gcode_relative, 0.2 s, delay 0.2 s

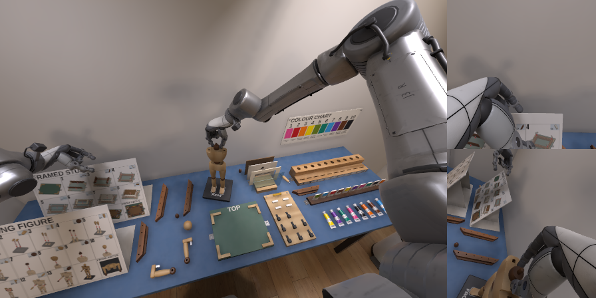R 668 -111 339, -1 0 -100, 56 83 -1, 11, tips 15 31 134, 17 68 135, 7 47 71, -11 45 62. L 671 376 341, 15 -56 -82, -96 -28 2, 34, tips 13 -16 134, 17 -86 136, 7 -47 80, -11 -43 71. Base. Head -13 42. Camera 138 -19 805, 72 -17 -67, -23 -97 0

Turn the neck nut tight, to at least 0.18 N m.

T1 G91 G1 X0.8 Y1.3 Z0.5 A0.3 B0.0 C-15.4 S0.0
T2 G91 G1 X0.0 Y0.5 Z-0.2
